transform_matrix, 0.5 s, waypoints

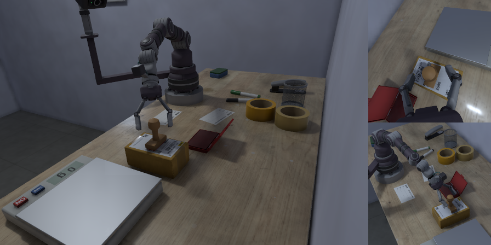R 430 -203 120, 63 -11 -76, -17 -99 0, 69. Camera 999 -276 413, -86 23 -46, 29 96 -6
matrix: 0.753 -0.172 0.635 0.430 -0.131 -0.985 -0.112 -0.203 0.645 0.001 -0.765 0.120; gripper: 0.069

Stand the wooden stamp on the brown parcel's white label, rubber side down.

matrix: 0.754 -0.172 0.634 0.376 -0.131 -0.985 -0.112 -0.189 0.643 0.001 -0.766 0.166; gripper: 0.092
